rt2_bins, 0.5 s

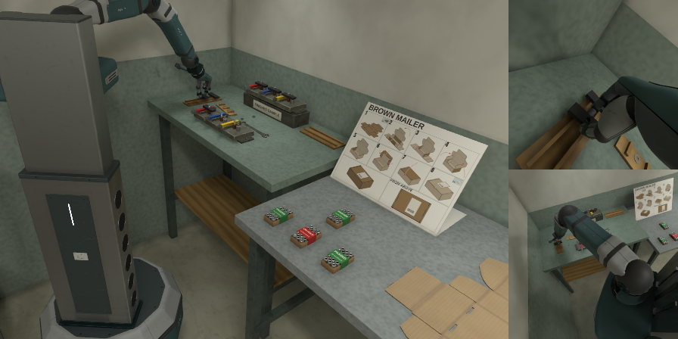R 700 -300 888, 11 9 -99, 80 -60 3, 9, tips 15 29 124, 16 61 125, 6 45 63. Base. Camera -1150 -571 1536, 87 0 -50, 3 -100 4

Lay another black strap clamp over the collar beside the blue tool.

0 76 85 155 125 130 109 255 128 128 128 128 128 128 128 128 128 128 128 128
